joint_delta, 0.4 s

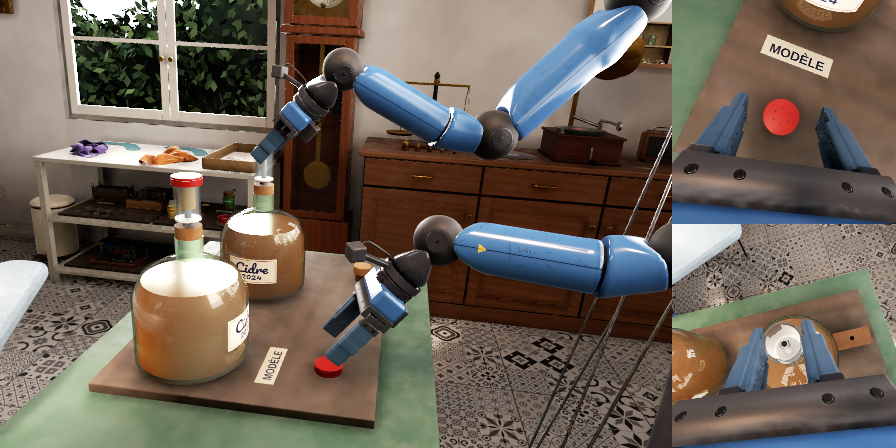R joints -13 36 80 -13 -76 -163, 757 -104 301, 67 -6 -74, -9 -100 0, 36. L joints -11 0 91 -16 -54 -154, 571 174 68, 64 11 -76, 17 -99 0, 71. Torso joints 786. Base. Camera 517 861 483, 9 -95 -31, -99 -11 5

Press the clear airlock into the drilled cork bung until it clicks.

R502512441503516503490 L501508489501500499500 T499 B500500500
